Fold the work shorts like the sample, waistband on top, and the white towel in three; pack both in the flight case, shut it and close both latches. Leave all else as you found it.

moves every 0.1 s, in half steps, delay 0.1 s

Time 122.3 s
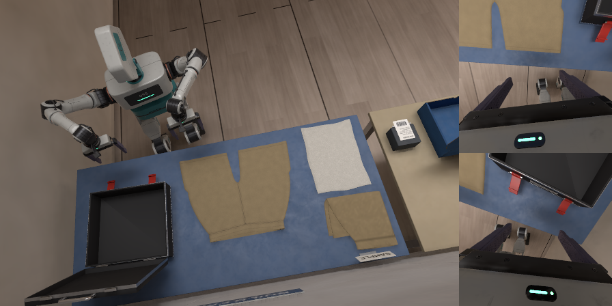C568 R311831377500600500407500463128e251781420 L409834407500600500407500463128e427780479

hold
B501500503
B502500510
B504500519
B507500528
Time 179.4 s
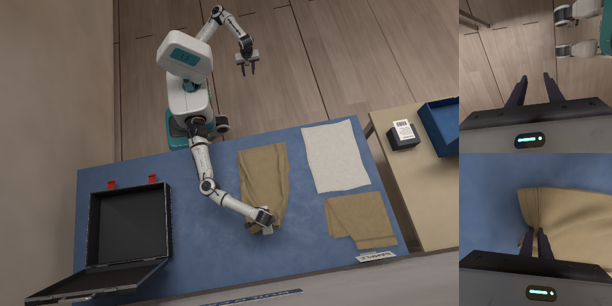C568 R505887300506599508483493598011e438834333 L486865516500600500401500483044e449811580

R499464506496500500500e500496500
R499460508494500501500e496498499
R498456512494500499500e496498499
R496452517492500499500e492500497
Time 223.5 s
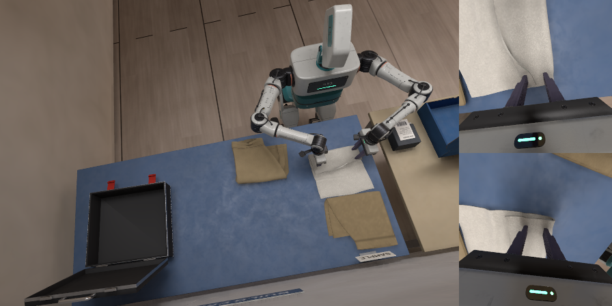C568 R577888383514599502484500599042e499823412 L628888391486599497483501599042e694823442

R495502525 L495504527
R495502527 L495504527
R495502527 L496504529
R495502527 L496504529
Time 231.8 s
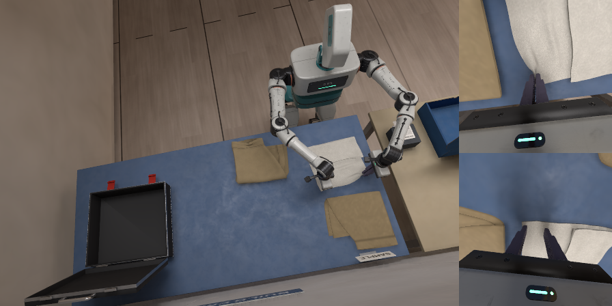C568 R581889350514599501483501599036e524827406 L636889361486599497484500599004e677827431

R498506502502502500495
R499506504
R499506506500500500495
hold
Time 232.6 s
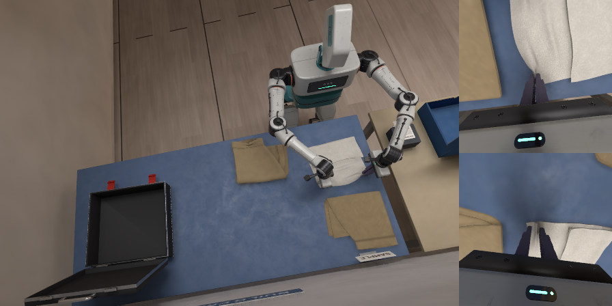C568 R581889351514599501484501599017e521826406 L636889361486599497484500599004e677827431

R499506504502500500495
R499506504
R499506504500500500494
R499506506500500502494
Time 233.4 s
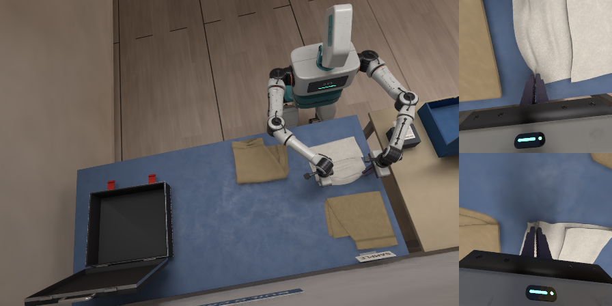C568 R580889353513599501484501599006e520826406 L636889361486599497484500599004e677827431

hold
R500506500
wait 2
R500498500 L502500502
R500490502 L502492502
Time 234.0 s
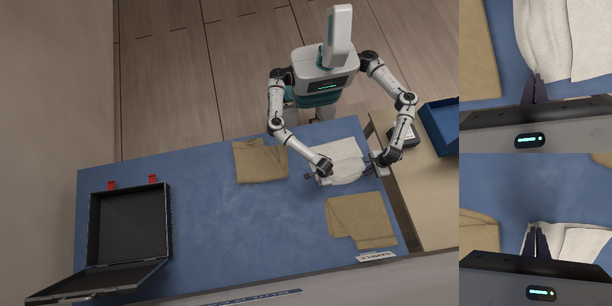C568 R580889353514599502484501599004e520826406 L636889361486599497484500599004e677827431

R498482502 L500482502
R499476504 L499474504
R499474506 L499472506
R499474506 L499470508
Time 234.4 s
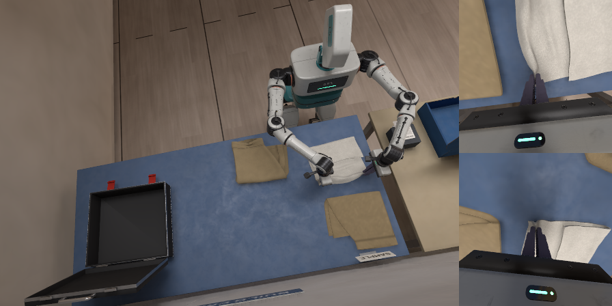C568 R580885354514599502484500599004e519824407 L636884362486599498484500599004e677824431

R497472510496500499500e484476504 L498468512496500499500
R498470514494500499500 L496468517494500499500
R497470521494500499500 L497466523492500499500
R495472525492500497500 L496470529492500499500e533476524
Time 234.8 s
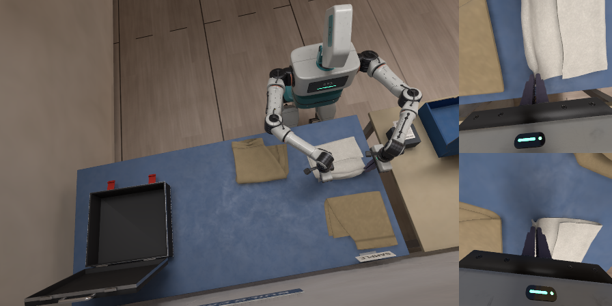C568 R580878357514599498484504599004e514819408 L636877365487599494484504599004e682821434

R496474529492500497500 L494474531492500499500
R494478531492500499500 L494478533490500499500
R494482533490500497500 L494480535488500498500
R494484535488500498500 L493482539488500498500
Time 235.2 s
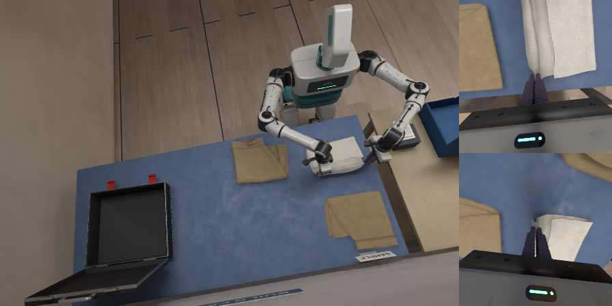C568 R579873364516598490484513598004e505816411 L635871373488598484484514598003e690817440

R493488537488500498500 L491486541488500498500
R493492537488500498500 L493492541488500498500
R493496537488500498500 L493496541488500498500
R493500537488500498500 L493500541488500500500
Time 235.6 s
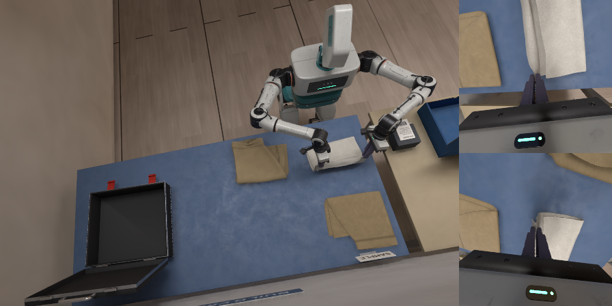C568 R577871371517597481484522596004e496814415 L633869381490596475484523596003e697815447

R493506537488500498500 L493506539488500500500e523496525
R492508535488500498500 L493508539488500498500e519492524
R492510533488500498500 L493512539488500498500
R494512531488500498500 L495516537490500497500
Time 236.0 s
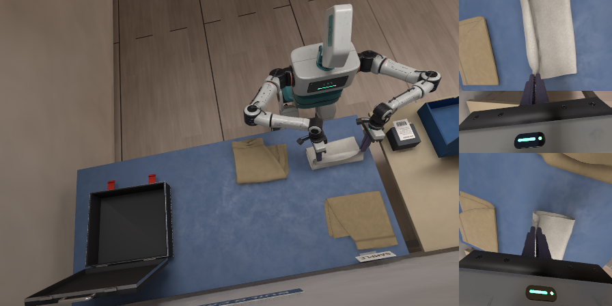C568 R576872379519594471485532593004e490814419 L632870390491593466484533593003e702815452

R496516529488500498500 L496518533490500497500
R495520527488500498500 L496522529488500498500
R495524525490500499500 L495526525490502497500
R497526521490500499500 L497528521492502497500
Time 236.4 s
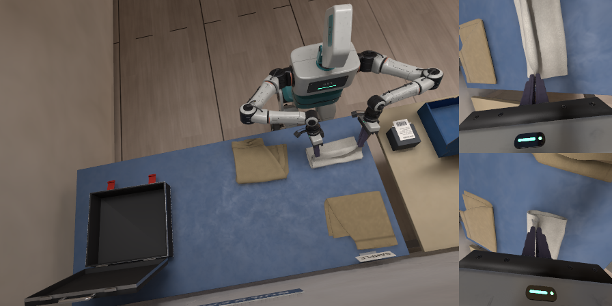C568 R575876386521590462485541590004e486816421 L631875397493590457485542590003e705816455

R496524515492500499500 L498528516492500499500
R497522510492500499500 L500524512492500499500
R499520506494500499500 L499520508494500499500
R499518504496500499500 L499520506496500499500
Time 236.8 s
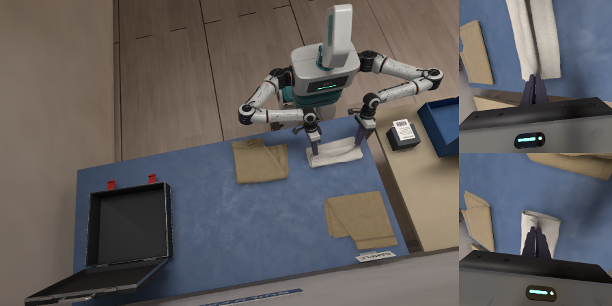C568 R574881389521587456486547587004e485818421 L630880400494587452486547587003e706819455

R499516504496498499500 L499518504496500499500
R500512502 L500514502
R500506502498500500500 L500508502498500500500
hold
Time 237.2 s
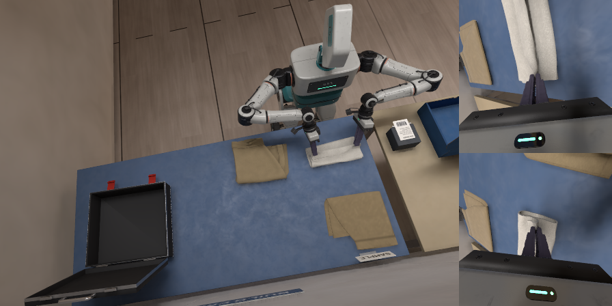C568 R574884390522586454486549586004e484820421 L630884401494586450486549586003e706821455

hold
hold
R500500500506500501510e502488502 L500500500506500501510
R500498502514500502526e506490499 L500500502514500502526
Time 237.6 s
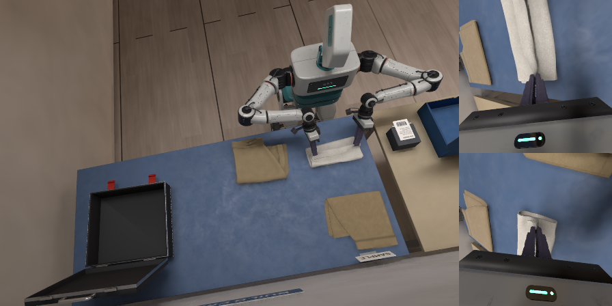C568 R574884390522587456486548587004e484819421 L630884401494587451486548587003e706821455

R500498502521500503500 L498498502523500503500
R500498500525500505540 L498496500525500505540
R502496498527500505531 L500496498527500505540
R502494498527500505530 L501496496527500505540
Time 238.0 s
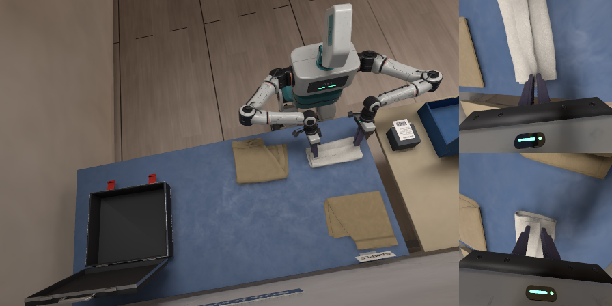C568 R574883390519593470485534593049e487818419 L630883402492593465485533593029e705820453

R501496496527500505500 L499496494527500505530e486492486
R501496494527500505510 L499496494525500505522
R501496494525500505500 L499494494523500505500
R501494496521500503500 L500494496523500503500
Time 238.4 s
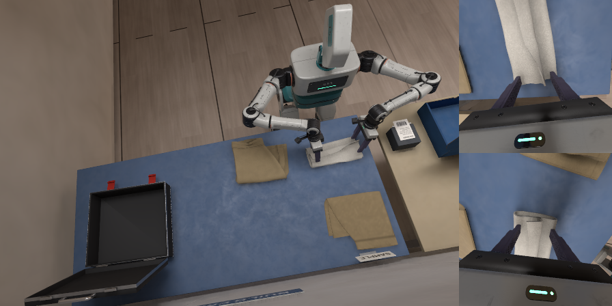C568 R574882389516598490484513598080e492818416 L630882400488598485484513598080e701819450

R501496496517500504500 L501496496518500502500
R500498496513500504500 L501496496512500502500
R500498498508500501500 L502498498506500501500
R500498500 L500500500
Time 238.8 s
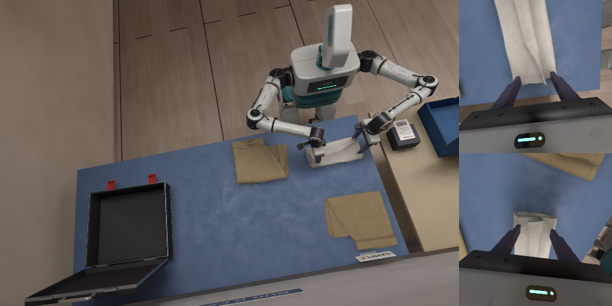C568 R575881388514599503483500599080e496819414 L630881399486599498484500599080e699819447

hold
hold
R509498511494500501515 L469498508496500500510
R519496522490500499523e502484504 L439498514492500499517
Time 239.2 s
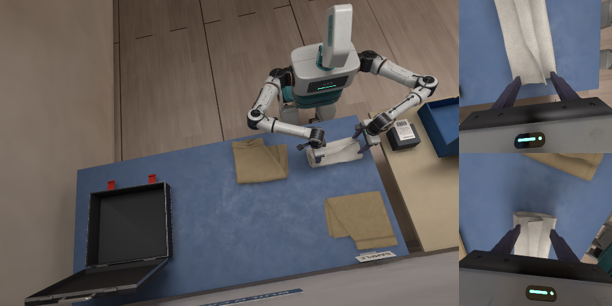C568 R575881388514599502484500599080e496819414 L629881400486599497484500599080e698819446

R521502524492500497500 L437502512492500497500
R519510520496500499516 L450510506494500499500
R512516513496500500500 L470516502494500501500
R505518507496500499496 L488518503494500501495
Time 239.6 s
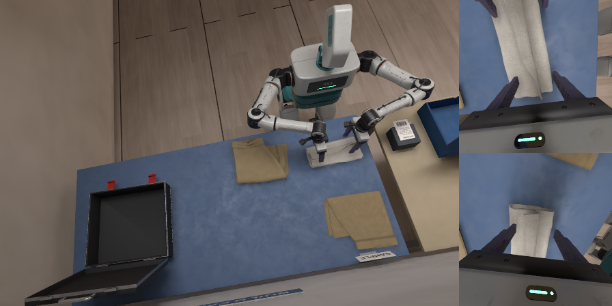C568 R579882393514599496484506598103e497817414 L617883402488599492484506599097e692818442

R501516506496500499500 L497516504496500500500e502498502
R499514504496500499490 L499514504496500500487
R499508506 L501506506
R499504508498500500490 L499502508500500500490
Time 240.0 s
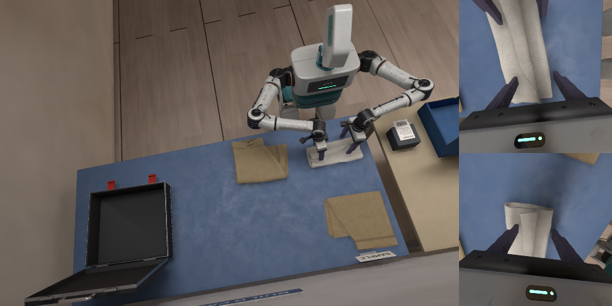C568 R579886394515599493484509598089e495818415 L616886403488599488484510598084e693818442

R499500510 L499500508
R497500510498500500491 L499500510498500500491
R497500510 L499500510
R497500510500500500490 L497500510498500498491
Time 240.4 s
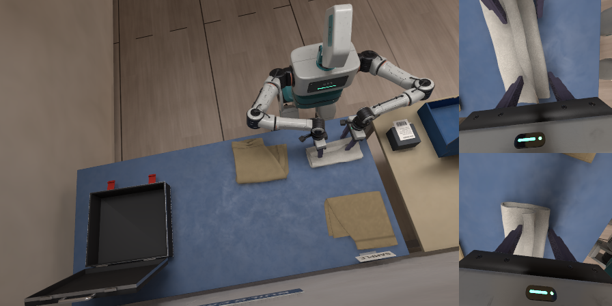C568 R579886397515598492484511598070e495818415 L616886405487598487484511598066e694818443

R497500510498500498500 L497500510
R497498510498500498490 L497500510500500500491
R499498510498500500500 L499498508498500500500
R500500512498500500491 L499500508498500500491
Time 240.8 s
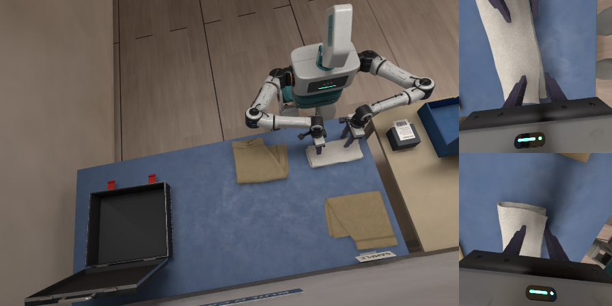C568 R578886399516598490484512598050e493817416 L615886407488598486484512598048e694817443

R498500512496500499500 L497500510498500498500
R497500510496500499490 L497500510496500499491
R499500510494500499500 L499500510496500499500
R499500510494500499500 L499500510496500500500
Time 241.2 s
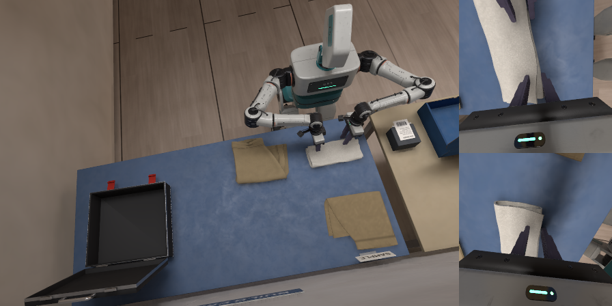C568 R578886401516598487484516597031e492817417 L615886410489598483484515598030e694817444

R499500506
R499498504 L500498502
R499490508506500501500 L499488506504500500500
R498476512510500503500 L498476514508500501500
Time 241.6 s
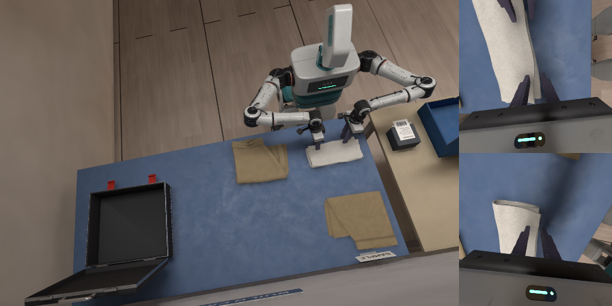C568 R578885403517598486484517597031e492816417 L615885411488598483484515597030e695816444

R495462511513500504500 L500462512510500503500
R495458507515500504500 L503456506512500502500
R498472502510498501500 L502472504510500501500
L500492502
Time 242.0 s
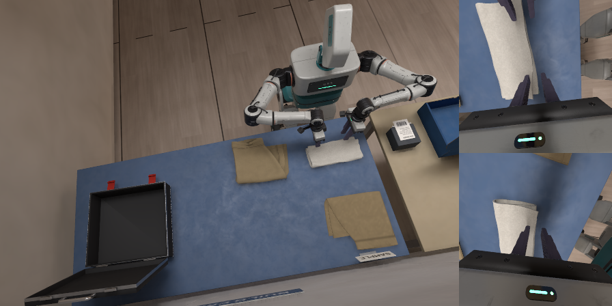C568 R577877405515599495484507598031e493814417 L615877413487599490484508598030e694814445

hold
hold
R498496496500494500500 L503496496502494500500
R495492493500486502504 L509494493502486502504
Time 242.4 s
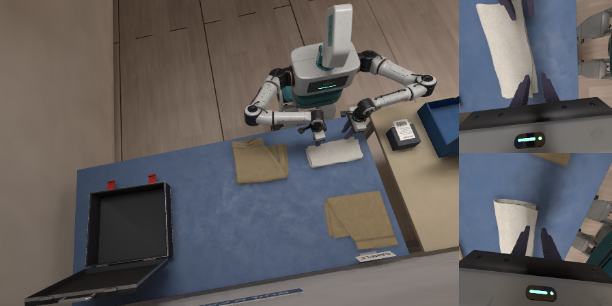C568 R577877405515599496481507598031e492814417 L615877413488599492482506598030e694814444

R495490491498480502500 L513492490504478501500e503490508
R495490491498474502507e498496502 L517488488506474499508
R492490487498470502500 L518488486506470499500
R492490485496466502504 L520490483506466501504
